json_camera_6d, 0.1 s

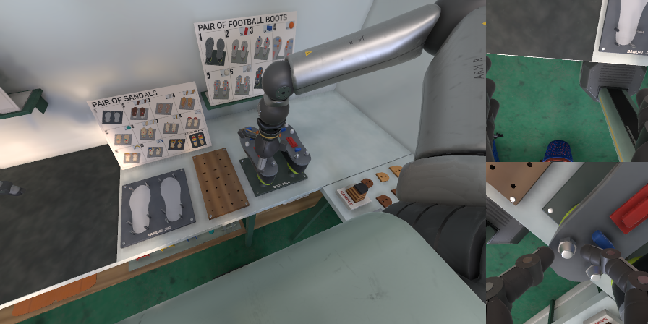R 72 8 627, -1 60 80, 34 -75 56, 23, tips 0 -21 145, 23 103 129, 0 20 146, -23 103 129. L -539 79 349, 0 60 80, 93 -29 22, 126, tips 0 76 145, 23 -74 147, 0 -74 147, -23 -74 147. Base. Head -21 53. Camera 660, 0 -60 -80
{"right": {"position": [0.072, 0.008, 0.627], "rotation": [-0.940, -0.280, 0.198, 0.342, -0.752, 0.564], "gripper": 0.023, "thumb": [0.000, -0.021, 0.145], "index": [0.023, 0.103, 0.129], "middle": [0.000, 0.020, 0.146], "ring": [-0.023, 0.103, 0.129]}, "left": {"position": [-0.539, 0.079, 0.349], "rotation": [-0.358, -0.747, 0.561, 0.934, -0.287, 0.215], "gripper": 0.126, "thumb": [0.000, 0.076, 0.145], "index": [0.023, -0.074, 0.147], "middle": [0.000, -0.074, 0.147], "ring": [-0.023, -0.074, 0.147]}, "base": [0.000, 0.000, 0.000], "head": [-0.367, 0.926]}

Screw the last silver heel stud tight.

{"right": {"position": [0.071, 0.011, 0.630], "rotation": [-0.991, -0.110, 0.072, 0.131, -0.793, 0.595], "gripper": 0.024, "thumb": [0.000, -0.021, 0.145], "index": [0.023, 0.103, 0.129], "middle": [0.000, 0.020, 0.146], "ring": [-0.023, 0.102, 0.129]}, "left": {"position": [-0.539, 0.079, 0.349], "rotation": [-0.358, -0.746, 0.561, 0.934, -0.286, 0.216], "gripper": 0.126, "thumb": [0.000, 0.076, 0.145], "index": [0.023, -0.074, 0.147], "middle": [0.000, -0.074, 0.147], "ring": [-0.023, -0.074, 0.147]}, "base": [0.000, 0.000, 0.000], "head": [-0.367, 0.926]}
